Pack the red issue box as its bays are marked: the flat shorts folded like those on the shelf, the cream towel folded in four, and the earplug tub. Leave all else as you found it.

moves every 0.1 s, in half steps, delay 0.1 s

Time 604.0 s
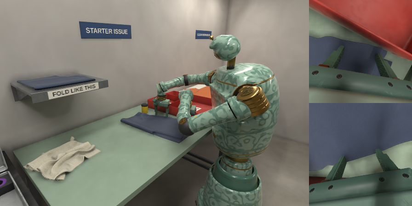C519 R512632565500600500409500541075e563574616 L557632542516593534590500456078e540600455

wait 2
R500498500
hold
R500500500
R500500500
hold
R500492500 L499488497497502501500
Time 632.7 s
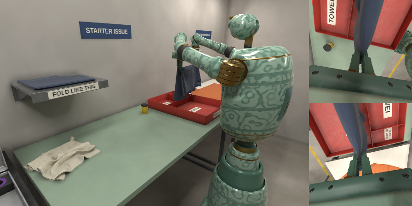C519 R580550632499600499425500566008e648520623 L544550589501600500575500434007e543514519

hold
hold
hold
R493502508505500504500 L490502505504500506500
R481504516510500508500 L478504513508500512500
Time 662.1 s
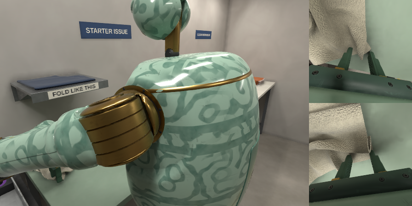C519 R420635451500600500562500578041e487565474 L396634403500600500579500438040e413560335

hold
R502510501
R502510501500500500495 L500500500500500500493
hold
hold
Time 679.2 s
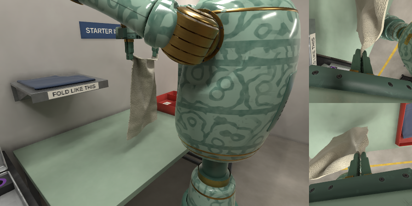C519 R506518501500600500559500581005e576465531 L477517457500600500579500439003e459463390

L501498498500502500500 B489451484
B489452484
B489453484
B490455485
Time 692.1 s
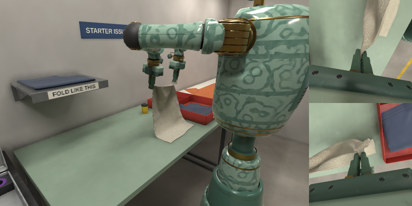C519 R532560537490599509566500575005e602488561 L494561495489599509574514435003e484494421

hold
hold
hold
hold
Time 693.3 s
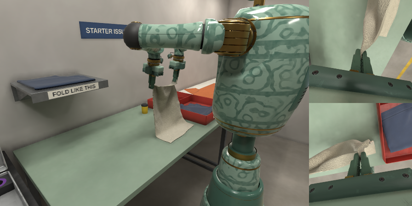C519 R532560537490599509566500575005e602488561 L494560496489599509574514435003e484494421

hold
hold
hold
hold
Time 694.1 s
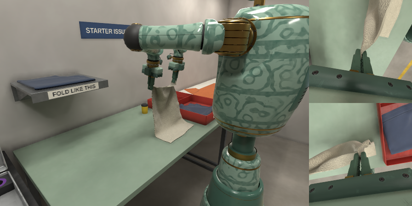C519 R530564540488599511566500575005e601490560 L491564498488599511574516435003e484497423

R475536523506500507500 L475536523506500507500
R475536523506500507500 L475534523506500507500
R475536523506500507500 L475536523508500507500
R475536523504500506500 L474536524507500509500
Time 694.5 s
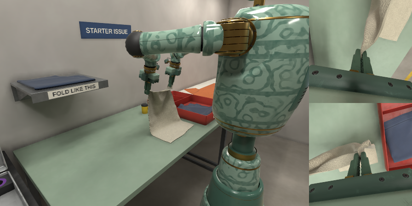C519 R524572545484598515566500575005e598497559 L486572503484598514574522436003e485503425

R475536523504500506500 L475536523506500507500
R475536521504500506500 L475534523504500506500
R475536521504500506500 L475534523506500507500
R477536521504500506500 L476536523
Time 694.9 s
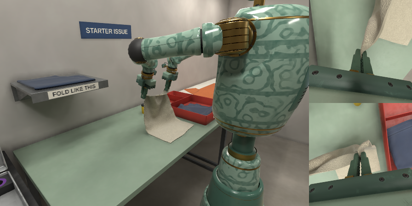C519 R518580549481597517566500575005e596503557 L480580507480596517573526437003e487508429

R475536523504500506500 L476536523505500504500
R477534521504500506500 L476532523506502507500
R481528516 L480526518
R488518510503500503500 L487518512503500503500
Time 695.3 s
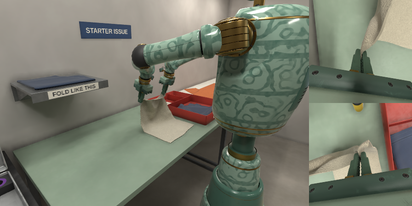C519 R513587554478596519566500575005e593509554 L475587512477595520571530437003e490513433

R494508504 L494510504
hold
hold
hold
L500498500
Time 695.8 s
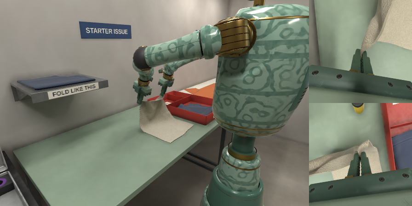C519 R513588555477595520566500575005e592510553 L474589513477595520571531437003e490514433

hold
hold
hold
R510498495498500499500 L511498493
R523498489497500497500 L523498485
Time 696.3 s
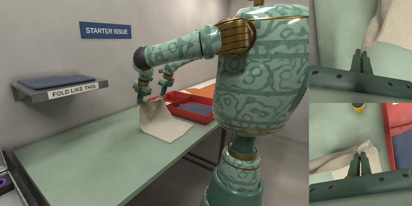C519 R513588554477595520566500575005e593510554 L475589512477595520572531437003e490514433

R534498483497500497500 L534498478
R537498480498500495500 L538498473
R538502478496500494500 L540500472
R538508478496500494500 L540504472
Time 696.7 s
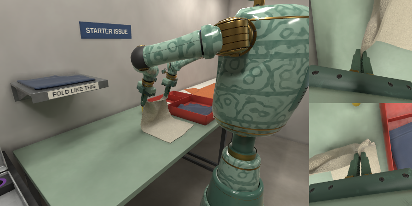C519 R521588550480596518566500575005e597508557 L482589507476595521571531437003e488514428

R536514479495500496500 L538512473500500500500
R533518480495500496500 L535516475502500501500
R531524480496500494500 L534522476
R529530479 L532528478501500503500
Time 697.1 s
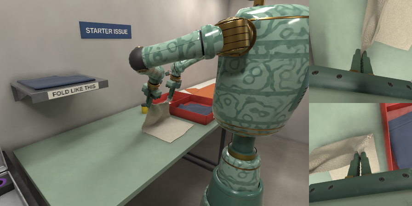C519 R528592546483598514566500575005e600510558 L490592502476595521571532438003e487515424

R527532480497500497500 L527532478501500503500
R527532480495500496500e503510499 L527532478503500503500
R527532480 L529532479
R525532479497500497500 L529532479503500503500
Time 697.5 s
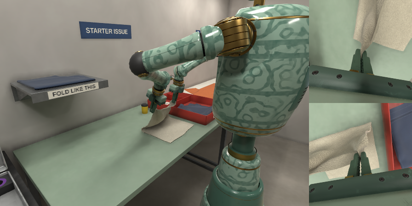C519 R533599542486598512566500575005e601512558 L496599498474594523571534438003e488520422

R527532480498500495500 L530534477
R527532480498500495500 L530532477503500503500
R527532480497500497500 L529532479e504518495
R527532480497500497500 L529532479503500503500
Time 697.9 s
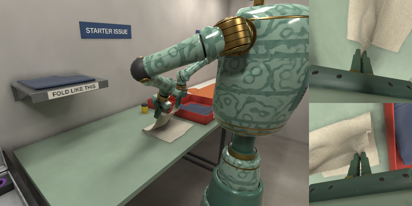C519 R539606537489599510566500575005e602516558 L502606493473593524570536439003e489524421

R526532482497500497500 L529532479
R525534479497500497500 L527534478503500503500
R525534479497500497500 L525536479
R525534479497500497500 L525534479503500503500
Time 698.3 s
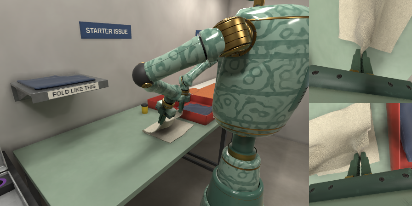C519 R544614533491599508566500575005e603521557 L508614488471592525569539439003e491530419

R524532481497500497500 L525534479
R524534481497500497500 L527536480503500503500
R522534480497500497500 L527536480
R522532480 L524534481503500503500
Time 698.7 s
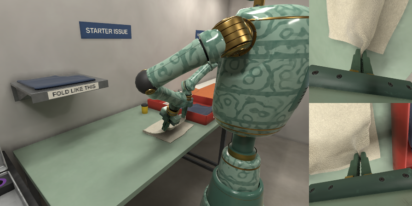C519 R549621529494600506566500575005e604526556 L513621484469591527569541440003e494536418

R518526485498500499500 L519528484
R514518490498500499500 L513518488
R508508496 L507508494
hold
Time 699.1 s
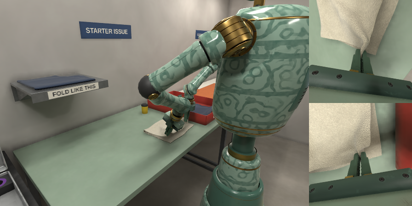C519 R552625527494600505566500575005e605528555 L516625482468591528569542440003e496539417

L500500500
hold
R501500498 L501500498501500503500
R503504497499500497500 L503504497503500503500
R507510494497500497500 L507508494504500506500
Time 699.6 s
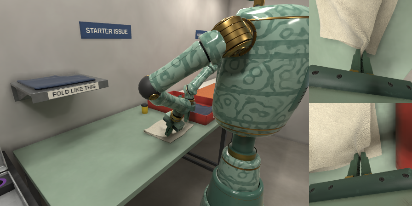C519 R552626527494600505566500575005e605529555 L516626482468590528568543441003e496540417

R511516493497500497500 L510514491506500507500
R512520492497500497500 L513518488509500510500
R512522492496500494500 L511518487509500510500
R512520492 L511516487509500510500
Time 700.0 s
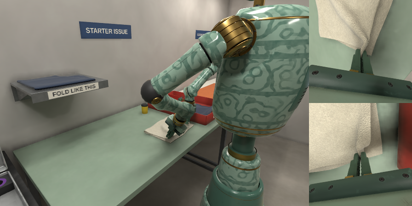C519 R554630525498600502566500575005e605531553 L518630479462587533565550443003e499544414

R511516493497502497500 L510514491507500509500e511512498
R508510496499500497504 L508510495504502506510e508508501
R506506500 L506504496501502503505e503504499
R507502505498500499510
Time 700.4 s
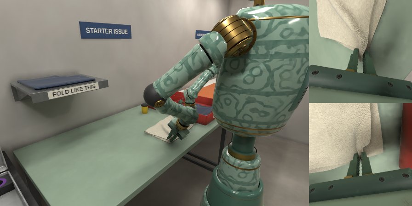C519 R556633524500600500566500575009e605533552 L520632478459584536563554444006e501547414

R506500507 L501496498500498500505
R506500507500500500509 L501496498500498500511
R506500507 L503496499
R506500507500500500509 L503496499500500500505
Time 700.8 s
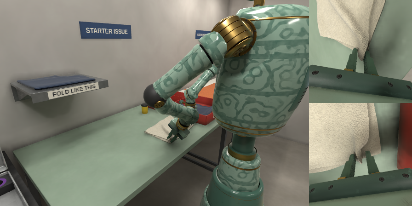C519 R557633526500600500566500575026e606533553 L520631477459584536563555445017e501547413

R504500506
R507500505500500500509 L503498499500500500506
R507500505 L503496499
R507500505
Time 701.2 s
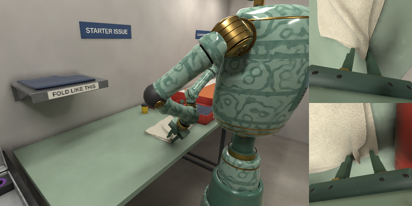C519 R558633527500600500566500575044e608533554 L520631477459584536563554445028e501547413

R503500503
hold
hold
hold
R502480501e499482508 L505486493498500495503
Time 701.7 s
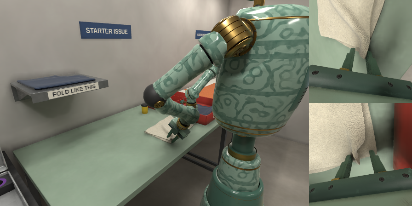C519 R559633527500600500566500575044e608533554 L520631477459584536563554445028e501547413

R501460503e500470517 L509474488493500491507
R500450506500496500500e503464520 L509466486488500487500
R498450506500492500500 L511464487485500484500
R494454511500482500500 L507462492489492483500
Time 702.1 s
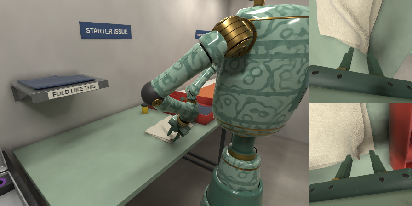C519 R559625528500600500564500577044e609526558 L522625475465589530567546442035e497542412

R491464512500474500503 L501466496492484486504
R490470515500472500500 L499472502494482487500
R490472515500470500500 L496476505494482487500
R489474517500470500500 L496478505492480486500
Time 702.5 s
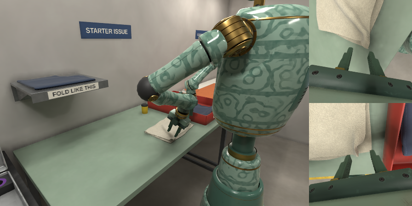C519 R557618531500600500552500586047e609522560 L522619475471593523576537446039e495539412

R490474515501470498500 L496476505492480486503
R490474515501472498500 L495474507494480487500
R488474515500472500500 L498476506494480487500
R490474515500470500500 L498476506494482487500
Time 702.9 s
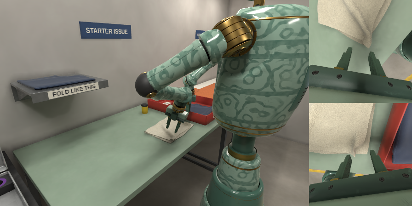C519 R555613534500600500532500595047e609518561 L521614476478596515586526456042e493536413

R490474515502470501500 L496476505494482487504
R490476515500472500500 L496476505494480487500
R489474517500472500503 L495476507494480487500
R489474517500470500500 L497476508494480487500
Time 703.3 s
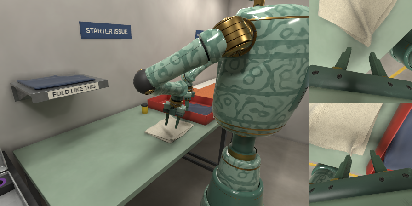C519 R553607537500600500511500599047e610515562 L521609477486599508593516468046e492533415

R490474515500470500500 L498476506494482487503
R490474515500470500500 L498474506494482487500
R490476515500472500500 L496476505494482487500
R491480512500478500500 L498482506495486490500
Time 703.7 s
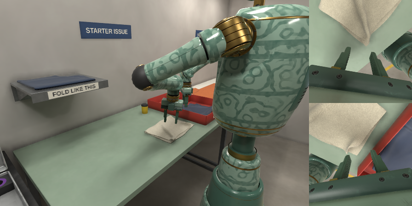C519 R550601542500600500486500599050e610512563 L520603479496600502598505483049e490529416

R495486507500486500500 L499488504498490495500
R499492504502492501500 L499492502499494497500
L500496500
hold
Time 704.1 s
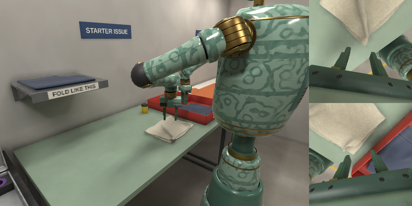C519 R549599543500600500476500597050e610511563 L520601479500600500599500489049e490528417

hold
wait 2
L500498500
R500498500e497500503 Le495500502
Re498502506 Le492502504
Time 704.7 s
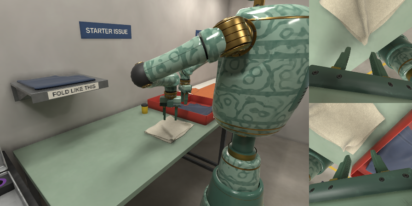C519 R549599543500600500476500597050e610511563 L520601479500600500599500489049e489528417

Re500506506 Le491506501
R501496498e502508507 L501498498e491510501
Re502510507 Le490512503
Re502512507 Le490512503
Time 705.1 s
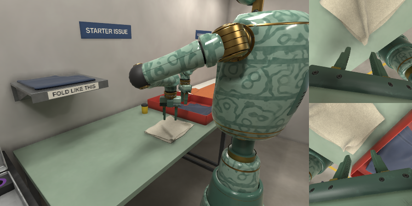C519 R549599543500600500476500597050e610512565 L520601479500600500599500489049e488529417

Re501512509 Le488514504
Re501514509 L500498500e488516504
R500498500e503516510 Le487516506
Re503516510 Le487514506
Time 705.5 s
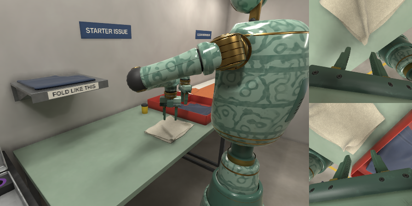C519 R549598543500600500476500597050e611515567 L520601479500600500599500489049e485533418

Re501516509 Le487516506
Re501516509 Le487516506
Re501516509 Le486514508
Re501518509 L501500498e486514508
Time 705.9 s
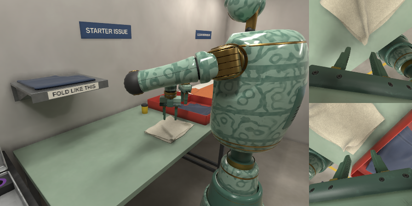C519 R549598543500600500476500597050e612519569 L520601479500600501599500489049e482536419

Re501516509 Le486514508
Re501516509 Le486516508
Re501518509 Le488514510
Re501518509 Le488514510
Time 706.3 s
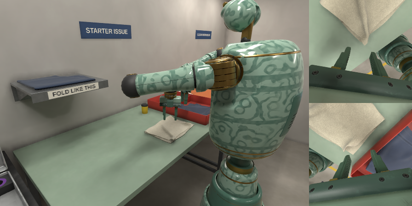C519 R549598543499600500476500597050e612521571 L520601479500600501599500489049e480539420

Re501518509 Le488514510
Re499520508 L501500498498500499500e488514510
Re499518508 Le488512510
Re499518508 Le488512510
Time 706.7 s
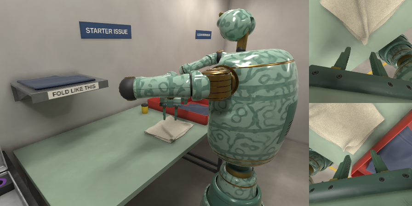C519 R549598543500600500476500597050e613525573 L520601479500600500599500489049e477542422

Re499518508 Le488512510
Re500518506 Le490512509
R500500500e498514506 Le493508508
Re499510504 L500500500e493506506
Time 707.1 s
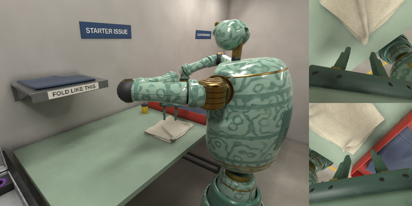C519 R549598543500600500476500597050e613530574 L520601479500600500599500489049e474545424

R501502498e499510504 Le495506507
Re500512504
L500502500
Re499504502 Le499504504
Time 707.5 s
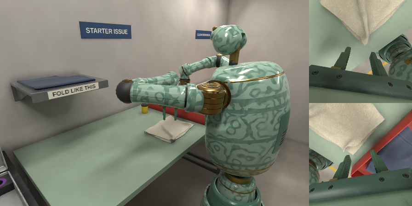C519 R549599543500600500476500597050e613532575 L520601479500600500599500489049e473545425

hold
hold
hold
R503502499 L503500499
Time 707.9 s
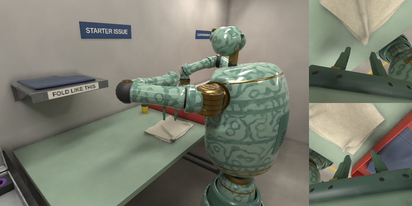C519 R549599543500600500476500597050e613532575 L519601479500600500599500489049e473546425

hold
hold
B501500497
B505499487
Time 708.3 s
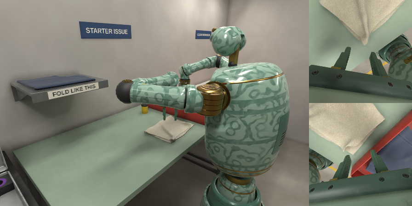C519 R549599543500600500476500597050e613532575 L520601480500600500599500489049e473546425

B510499473
B515499459
B518498451
B518498451
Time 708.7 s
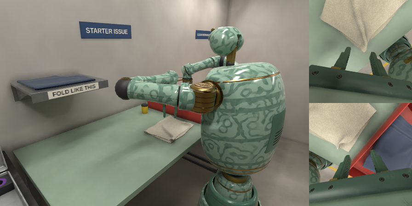C519 R555599551500600500485500599050e620532577 L520601491500600500598500480049e469546438

B515498457
B511499469
B506499485
hold
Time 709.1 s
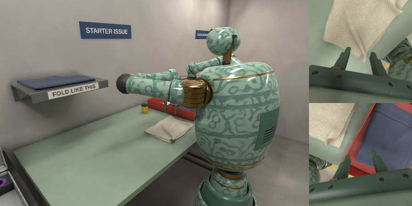C519 R564599561500600500496500600050e633532579 L523601505500600500595500469049e466546461

hold
hold
hold
R500502489500504500500 L496500505500508500500
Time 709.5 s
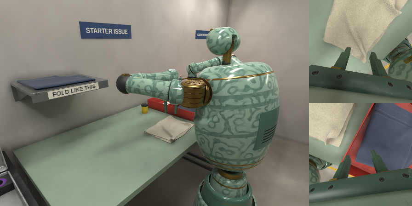C519 R564599561500600500496500600050e633532580 L523601505500600500595500469049e466546461

R498502478500508500500 L492502510500516500503
R495504468500510500500 L489504513500524500500
R493506461500512500503 L487506517500530500500
R492506459500512500500 L484508520500532500500
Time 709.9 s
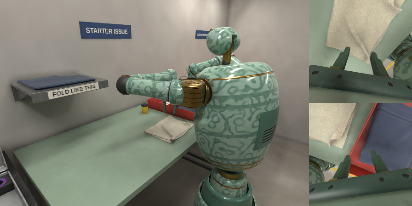C519 R563600556500600500502500600052e631531579 L521602507500600500590500457052e465547461

R492506459500514500500 L484506520502532501500
R492506459497514501500 L485506518502532501500
R494508459497512501500 L487506519500532500500
R491508460500512500500 L486506520500532500500
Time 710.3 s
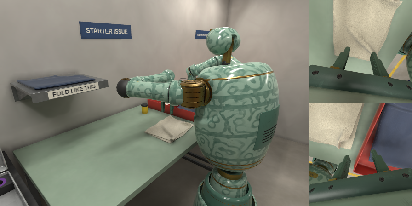C519 R561602546500600500513500599053e624529578 L517604512500600500575500434052e466552461

R490510462500514500504 L484506520500532500503
R489510462500514500500 L485506518502532501500
R489510462500514500500 L487506519502532501500
R489508462498514499500 L485506518500532500500
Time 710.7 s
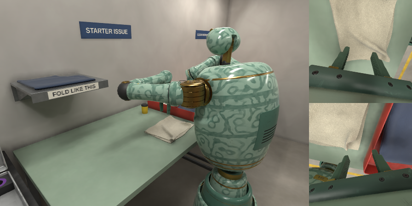C519 R559604538500600501524499597057e616528576 L514605516500600500557500418055e466556462

R488510464497512501500 L485506518500532500500e503526503
R486512463499512502500 L484506520502532501500
R486512463500512500500 L486506520502532501500
R486512463500512500500 L485506518500532500500
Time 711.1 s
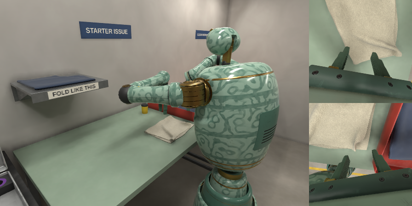C519 R556606532500600500532500595057e611527574 L510606520500600500539500408055e467560463

R485512465500512500500 L485506518500532500503
R483514466499512502500 L487506519502532501500
R480514467499512502500 L489508519502532501500
R483514466498512499500 L489510517502532501500
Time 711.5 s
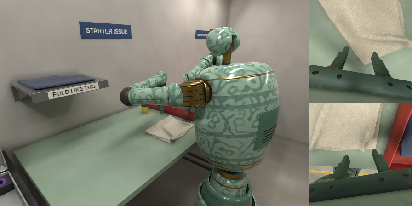C519 R553609525500600500540500592057e602527571 L507608524500600500516500401058e468563464

R483514466498512499500 L489512517500532500500
R482516468500512500500 L492514516500530500500
R481518470499512502500 L496518516500532500500
R481518470499512502500 L499522515502532501500
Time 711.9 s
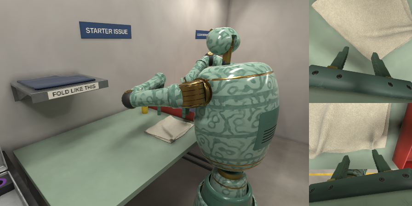C519 R548613517500600500549500587057e592528566 L505612528500600499489499401058e470568467

R483518472500512500500 L499524515502532501500
R483518470500512500500 L501526513502532501500e515536506
R481518470499512502500 L504526512502532501500e517538506
R481518470499512502500 L504528512500532500500
